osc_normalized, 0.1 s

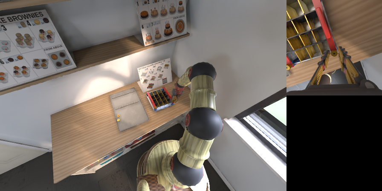R 611 -194 905, 1 0 -100, 1 -100 0, 31. Base. Camera 52 182 1866, 56 -5 -83, -9 -100 0

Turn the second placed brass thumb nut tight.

[0.000, 0.000, 0.000, -0.006, -0.006, 0.342, 0.52, 0.000, 0.000, 0.000]
